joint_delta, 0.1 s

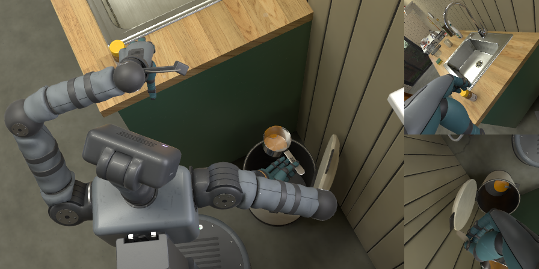R joints -23 63 -46 125 -18 -90 -56, 207 -397 763, 55 -82 -14, -16 6 -99, 0, tips 15 39 124, 21 51 125, 4 50 124, -13 47 120, -28 49 109. L joints 151 9 -86 85 114 -99 78, 320 -52 1281, 0 0 -100, -100 0 0, 96, tips 15 12 123, 21 -106 124, 4 -106 125, -13 -107 122, -28 -104 102. Torso joints 719. Camera -308 -238 2508, 35 6 -93, -9 -99 -10

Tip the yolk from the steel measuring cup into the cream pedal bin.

R501501497498499503504501t502535481i497479489m501490494r502491495l500501500 L500500499505500502504500 T506
